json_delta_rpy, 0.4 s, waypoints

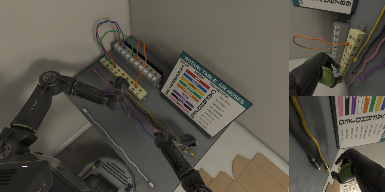R 508 -348 41, -13 -72 -68, 98 -18 -1, 13, tips 15 27 124, 15 66 125, 7 43 74, -10 40 66, -21 40 59. L 561 180 120, 13 72 -68, -98 18 0, 13, tips 15 -27 124, 15 -67 125, 6 -43 74, -10 -40 66, -22 -39 59. Base. Camera 241 -212 1034, 35 23 -91, 57 -82 1

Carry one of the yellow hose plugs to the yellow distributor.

{"right": {"position": {"x": 0.2, "y": 1.6, "z": -0.7}, "rotation": {"roll": 0.2, "pitch": -0.2, "yaw": 0.0}, "thumb": {"thumb_x": -0.3, "thumb_y": -0.1, "thumb_z": -0.4}, "index": {"index_x": -0.1, "index_y": -0.3, "index_z": 0.0}, "middle": {"middle_x": -0.1, "middle_y": 0.1, "middle_z": 0.2}, "ring": {"ring_x": -0.1, "ring_y": 0.0, "ring_z": -0.5}, "little": {"little_x": 0.2, "little_y": 0.0, "little_z": 0.0}}, "left": {"position": {"x": -0.4, "y": 0.9, "z": -0.3}, "rotation": {"roll": -0.1, "pitch": 0.0, "yaw": 0.0}, "thumb": {"thumb_x": 0.2, "thumb_y": 0.4, "thumb_z": -0.3}, "index": {"index_x": -0.1, "index_y": 0.2, "index_z": 0.0}, "middle": {"middle_x": -0.1, "middle_y": 0.0, "middle_z": 0.1}, "ring": {"ring_x": -0.1, "ring_y": 0.0, "ring_z": -0.4}, "little": {"little_x": 0.7, "little_y": 0.0, "little_z": -0.6}}, "base": {"forward": -0.2, "left": 0.0, "turn_left": 0.0}}
